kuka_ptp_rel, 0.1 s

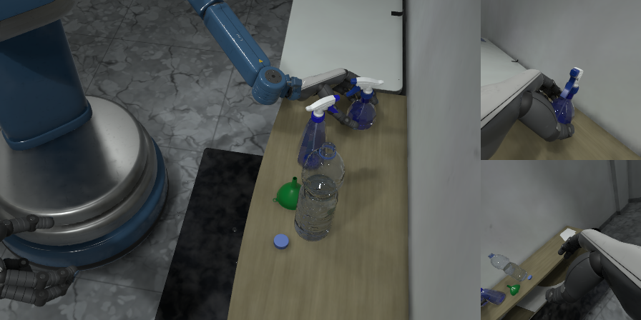R joints 4 48 -18 119 68 -37 54, 640 -165 266, 4 89 -46, 99 -8 -7, 100, tips 21 6 177, 34 127 178, 9 127 178, -14 57 94, -30 55 85. L joints -18 33 1 96 -48 -62 157, 572 716 51, 80 36 -48, 29 -93 -23, 72, tips 22 -18 177, 31 -109 178, 5 -113 179, -18 -107 172, -39 -106 155. Torso joints 231. Camera 1229 -154 1151, -51 35 -79, 57 82 0

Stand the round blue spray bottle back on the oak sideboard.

L: GRIP(73.7)
L: SET_thumb({thumb_x -0.2, thumb_y 2.9, thumb_z 0.1})
L: SET_index({index_x 0.0, index_y -2.8, index_z 0.2})
L: SET_middle({middle_x 0.0, middle_y -2.8, middle_z 0.2})
L: SET_ring({ring_x 0.0, ring_y -3.4, ring_z 0.0})
L: SET_little({little_x 0.0, little_y -3.0, little_z 0.0})
